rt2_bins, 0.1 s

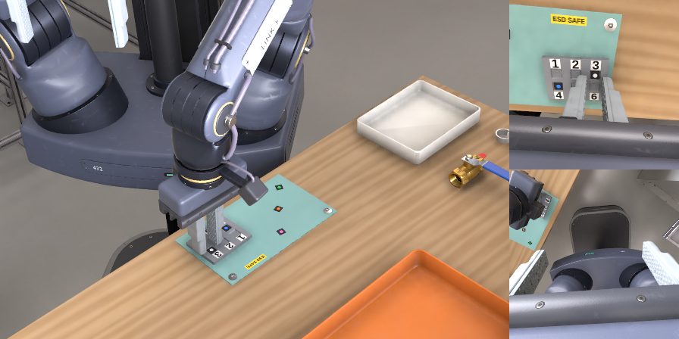R 376 24 307, 0 0 -100, 0 -100 0, 110. L 418 173 22, -4 -6 -100, 79 -61 0, 17. Camera 1213 422 811, -76 -17 -63, -18 98 -5

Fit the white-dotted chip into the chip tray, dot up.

0 128 128 128 128 128 128 0 128 128 129 128 128 128 217
